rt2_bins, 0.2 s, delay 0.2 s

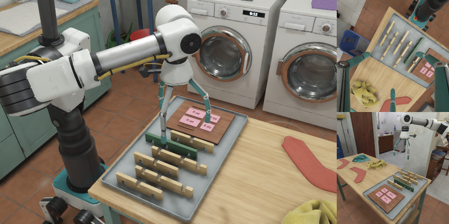R 579 -111 256, 0 0 -100, 0 100 0, 154, tips 0 -83 200, 72 42 200, -72 42 200. Base. Camera 903 -744 857, -38 68 -62, 89 46 -4

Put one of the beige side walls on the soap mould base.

0 128 128 128 128 128 128 78 128 134 128 123 125 128 133 125 128 128 128 128
